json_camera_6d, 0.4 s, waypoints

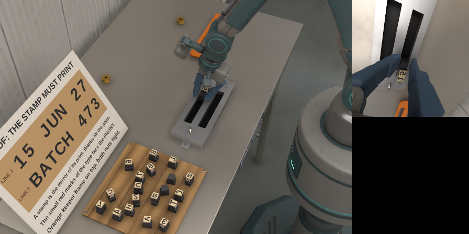R 71 -78 1493, -20 56 80, -89 -45 9, 24. Base. Camera 1129, 0 -66 -76
{"arm": {"position": [0.071, -0.078, 1.493], "rotation": [-0.417, 0.690, -0.592, -0.886, -0.455, 0.095], "gripper": 0.024}, "base": [0.000, 0.000, 0.000]}

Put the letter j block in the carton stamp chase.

{"arm": {"position": [0.057, -0.046, 1.422], "rotation": [-0.410, 0.695, -0.591, -0.895, -0.430, 0.116], "gripper": 0.024}, "base": [0.000, 0.000, 0.000]}
